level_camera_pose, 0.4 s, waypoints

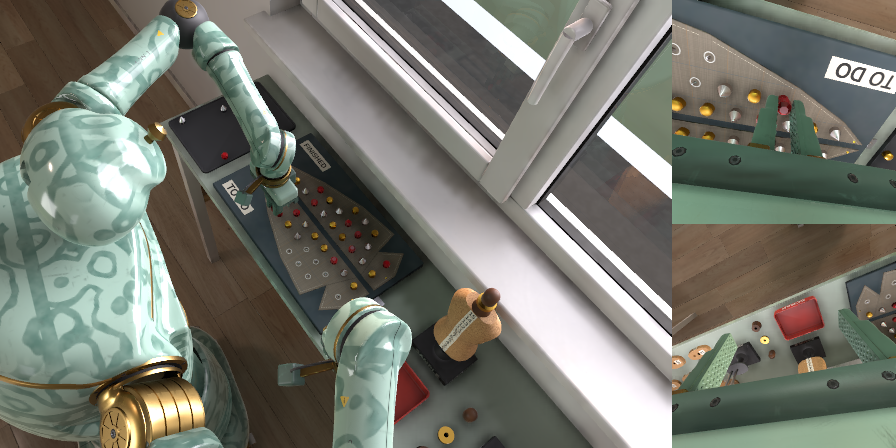R 74 753 168, 0 100 0, -44 0 90, 110. L -62 997 608, -1 100 2, -59 -2 80, 15. Base. Camera 1847, 6 87 49, 100 -7 0
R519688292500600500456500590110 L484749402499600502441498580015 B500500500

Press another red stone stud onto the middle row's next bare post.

L500752385499600502441498581000
